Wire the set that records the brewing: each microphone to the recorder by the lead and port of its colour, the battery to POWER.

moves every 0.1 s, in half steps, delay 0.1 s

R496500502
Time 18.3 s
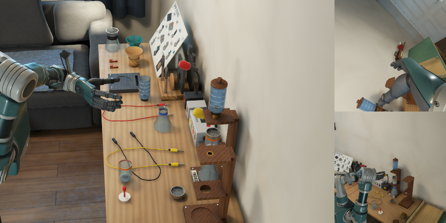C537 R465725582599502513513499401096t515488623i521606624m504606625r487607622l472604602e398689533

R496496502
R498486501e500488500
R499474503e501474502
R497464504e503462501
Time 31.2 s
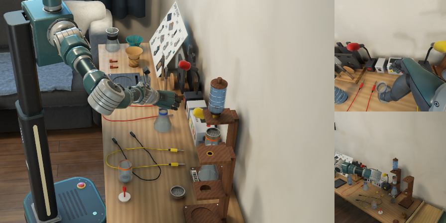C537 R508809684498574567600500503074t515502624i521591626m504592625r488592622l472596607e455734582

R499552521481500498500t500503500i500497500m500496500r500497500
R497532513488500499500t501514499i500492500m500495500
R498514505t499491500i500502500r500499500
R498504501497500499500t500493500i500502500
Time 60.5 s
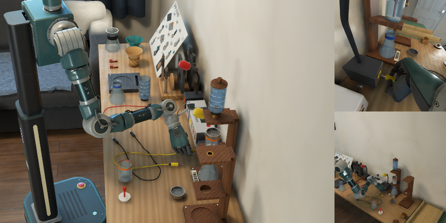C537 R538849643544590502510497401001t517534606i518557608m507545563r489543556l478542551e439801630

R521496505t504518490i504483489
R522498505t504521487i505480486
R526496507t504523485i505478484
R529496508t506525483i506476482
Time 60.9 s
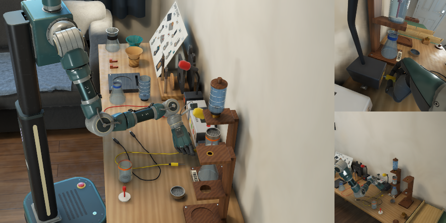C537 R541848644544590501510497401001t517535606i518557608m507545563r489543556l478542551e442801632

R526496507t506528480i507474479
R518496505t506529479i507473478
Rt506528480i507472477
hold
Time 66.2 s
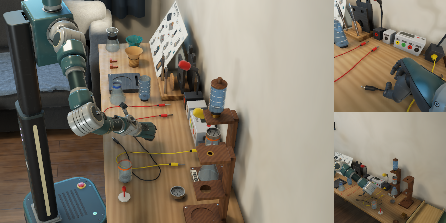C537 R485847671485587546593496538013t518527606i517567608m507543574r490540566l478539559e438757581

R467500519500468500500
R476500514501476502500
R486500507501486502500
R493500504500494500500
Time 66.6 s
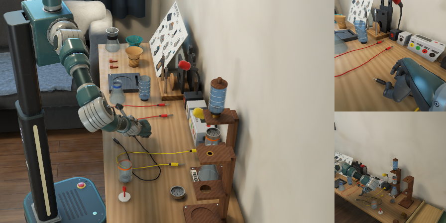C537 R478848675474587542581496558013t518527606i517567608m507543574r490540566l478539559e447753583

hold
hold
hold
R493508508500504500500
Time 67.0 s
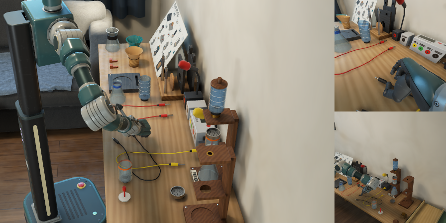C537 R477848675473587541580496560013t518527606i517567608m507543574r490540566l478539559e448753583

R487516513500508500500
R480528519500512500500
R480536523500516500500
R484534517
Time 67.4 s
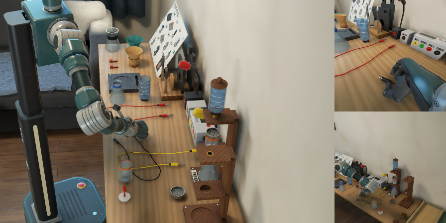C537 R474852678476587543584496555013t518527606i517567608m507543574r490540566l478539559e444758584

R491526509
R497514504
hold
Rt499500501
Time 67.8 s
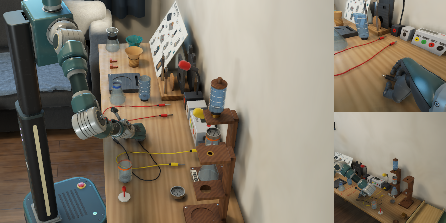C537 R473856680477587544585496552013t518527606i517567608m507543574r490540566l478539559e439765586

Rm499500501
Rt499502501i500497500
R500502500500502500500t499505501i500495500m500500501
hold
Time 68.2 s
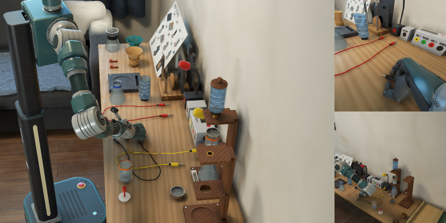C537 R473856680477587544585496552011t518528606i517566608m506543574r490540566l478539559e439765586

Rt499504500i501495500
R499502503i501495500
Ri501495500
Rt499502500i500495500
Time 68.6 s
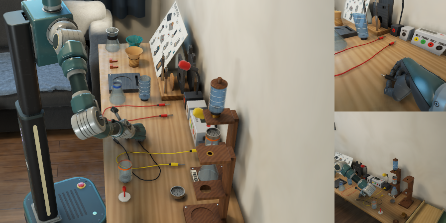C537 R473856680477587544586496551004t518532606i518560608m506543574r490540566l478539559e438765586

Rt500503500i500500499
Rt500501500i500499499
Rt500504498i501494497m500500499r500500499l501500499
Rt500509495i502488494m500500497r500500497l501500497
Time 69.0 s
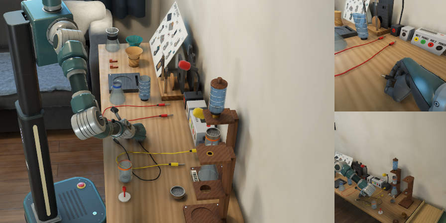C537 R473856680477587544586496551002t518534606i518558608m506543574r490540566l478539559e438765586

R498500501t501514492i503485491m500500497
R498498501t501512494i503488493m500500497r500500497
R498486501t500508496i501492496m500500497r500500497l501500498
R501474502500502500500t500506498i501494498m500500497l501501498
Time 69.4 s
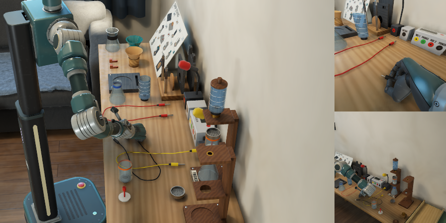C537 R473856680477587544586496551000t518534606i519556607m507543570r490540562l479539556e438765586

R511472499499512498500m500500497r500500497l500501498
R521476494499524498500t500506497i501493497m500500497r500501497l500500498
R527486491500532500500m500500497l500500498e462512494
R531492491500536500500
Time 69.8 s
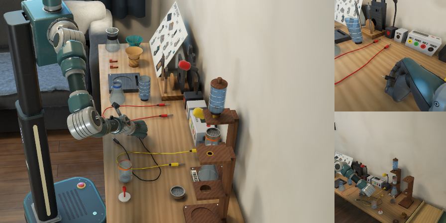C537 R476851679483587546591496541000t518534606i518556608m507543567r490540559l479540554e435764584

R533496490500538500500m500501497r500501498l500501498
R531496491499538498500
R531496491497536499500
R531498491498536501500t501507496i502492495m500501499r500501499l500501499
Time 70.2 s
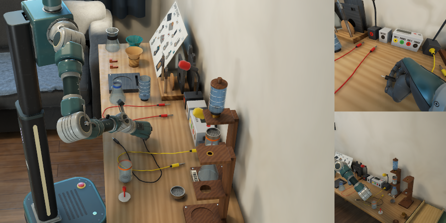C537 R484850676496587549599496514001t518534606i518556608m507544563r490541557l478541552e426770585

R531498491500538500500t500506497i501493496
R531498491499538498500r500501499
R530496492499536498500i501493496e470538530
R530496494500536500500r499501500
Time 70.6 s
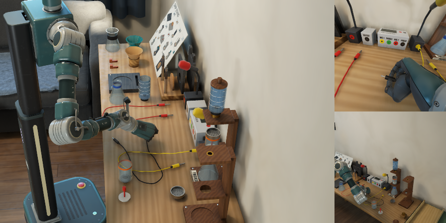C537 R491850674509587548599496487001t518534606i519556608m507545563r490542556l478542551e417778590

R532496493500536500500
R532496493497538499500
R532496493497538499500
R532496493500536500500
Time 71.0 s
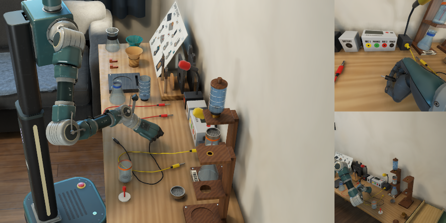C537 R499849672522587543592496461001t518534606i519556608m507545563r489543556l478542551e412787598

R532498493500536500500e497538548
R532498493498536501500e502538553
R533498495497536499500e503538556
R532496493499538498500e507534559
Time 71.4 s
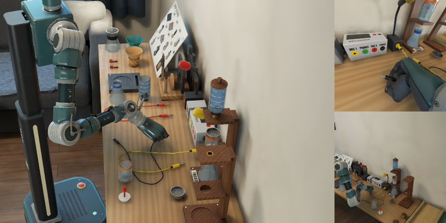C537 R506848670532588536578497438001t518534606i519556608m507545563r489543556l478542551e410796610

R532496493500538500500
R530496494500536500500
R530496494498536501500
R533496495498536501500
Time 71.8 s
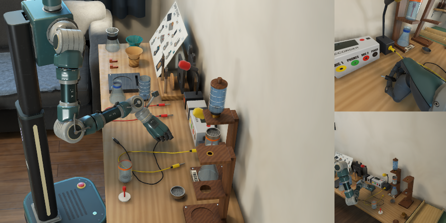C537 R514848668541587526559497419001t518534606i519556608m507545563r489543556l478542551e412803623

R533496495500538500500
R533496495499538498500
R531496496499536498500e542510553
R532496493500536500500e554504538
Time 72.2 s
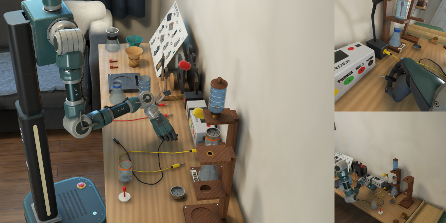C537 R521847667546588514534497406001t518534606i519556608m507545563r489543556l478542551e418807637

R532498493498534501500e562498530
R533500495498530501500e557496534
R531504500500520500500e542496531
R524508504
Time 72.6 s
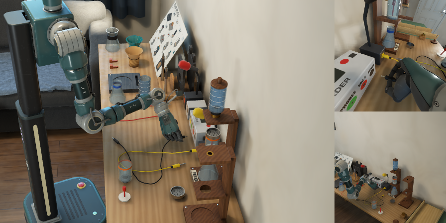C537 R529847665548588502511496401001t518534606i519556608m507545563r489543556l478542551e430808645

R513504503
R503500501
hold
hold
R507500501500502500500
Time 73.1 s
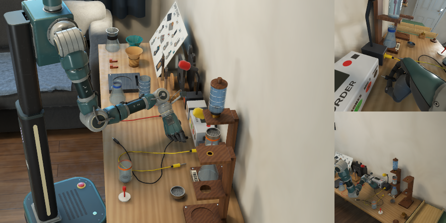C537 R532848665548588502510497401001t518534606i519556608m507545563r489543556l478542551e433807648

R516500501
R521498503
R519498502
R514498502499502498500
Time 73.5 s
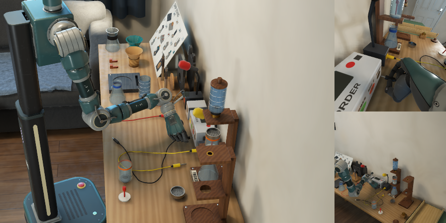C537 R535849666548588501509497400001t518534606i519556608m507545563r489543556l478542551e436807649

R510498502
R504498503500500500500
Rt501507497
Rt502508496i502491495
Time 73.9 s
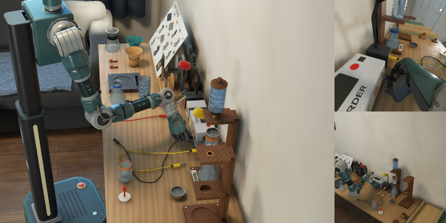C537 R537848666548588501508496400001t517535606i519556608m507545563r489543556l478542551e438806650

Rt502510495i502489494
Rt502514492i503486491
Rt503522485i505479484m500500501l501500501
Rt505528479i507475478
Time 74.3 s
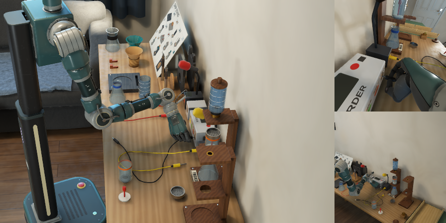C537 R537849666548588501508497400001t517535606i519555608m507545563r489543556l478542551e438806650

hold
Rt505529479i507473478
R508496503m500500499l500500499e513494496
R513494505t505528478i507473477e524492495
